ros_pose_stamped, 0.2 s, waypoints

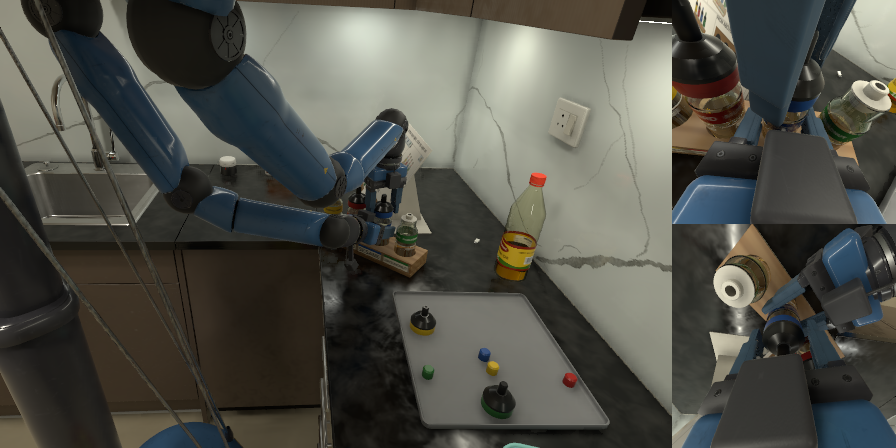R 638 -65 136, 0 -1 -100, -94 35 0, 63. L 638 -66 82, 93 12 -34, 13 -99 1, 53. Base. Camera -138 -650 616, 63 61 -48, 71 -70 5
right_pose: {position: {x: 0.6377, y: -0.0646, z: 0.1364}, orientation: {x: 0.572, y: -0.820, z: 0.002, w: 0.002}}
right_gripper: {position: 0.0634}
left_pose: {position: {x: 0.6383, y: -0.0660, z: 0.0815}, orientation: {x: -0.818, y: -0.055, z: -0.572, w: 0.035}}
left_gripper: {position: 0.0532}
base: {forward: 0.0000, left: 0.0000, turn_left: 0.000}

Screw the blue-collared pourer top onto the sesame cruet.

right_pose: {position: {x: 0.6379, y: -0.0649, z: 0.1368}, orientation: {x: 0.566, y: -0.824, z: 0.002, w: 0.001}}
left_pose: {position: {x: 0.6378, y: -0.0655, z: 0.0820}, orientation: {x: -0.817, y: -0.061, z: -0.572, w: 0.040}}
left_gripper: {position: 0.0642}
